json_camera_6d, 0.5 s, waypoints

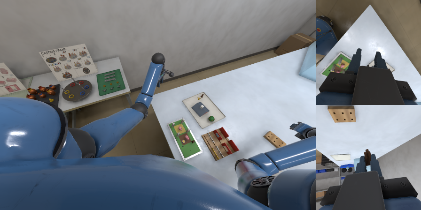R 791 129 600, 51 -6 86, -71 -60 37, 15. L 13 -166 808, 5 43 90, 53 -78 34, 36. Base. Camera 893, 0 -53 -85
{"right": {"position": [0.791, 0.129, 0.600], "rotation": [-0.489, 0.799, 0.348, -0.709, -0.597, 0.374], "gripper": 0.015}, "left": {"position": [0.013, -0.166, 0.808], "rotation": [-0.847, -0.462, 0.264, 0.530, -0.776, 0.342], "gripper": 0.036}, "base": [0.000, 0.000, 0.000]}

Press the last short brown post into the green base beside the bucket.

{"right": {"position": [0.790, 0.129, 0.599], "rotation": [-0.489, 0.799, 0.350, -0.710, -0.598, 0.373], "gripper": 0.000}, "left": {"position": [0.013, -0.165, 0.808], "rotation": [-0.847, -0.463, 0.263, 0.530, -0.776, 0.341], "gripper": 0.036}, "base": [-0.027, 0.001, -0.204]}
